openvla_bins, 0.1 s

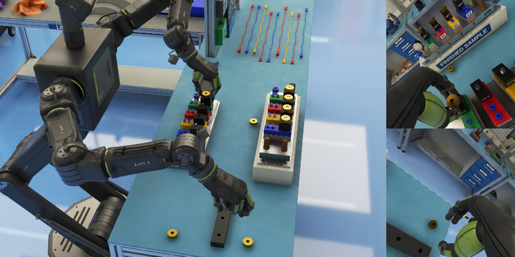R 98 206 1334, 4 78 62, 98 10 -19, 41, tips 15 19 124, 24 74 125, 6 75 125, -10 40 66, -22 39 59. L 44 -122 1786, 2 80 60, -97 -13 20, 19, tips 15 -30 124, 24 -64 125, 6 -63 125, -10 -43 56, -22 -41 51. Base. Camera 1122, -3 -79 -62

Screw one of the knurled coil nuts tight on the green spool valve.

128 128 128 128 128 128 108 128 128 128 128 128 128 128 128 128 128 128 128 128 128 128 133 125 131 131 128 125 10 128 130 128 128 128 128 128 127 128 128 128 128 128 128 128 128 128 128
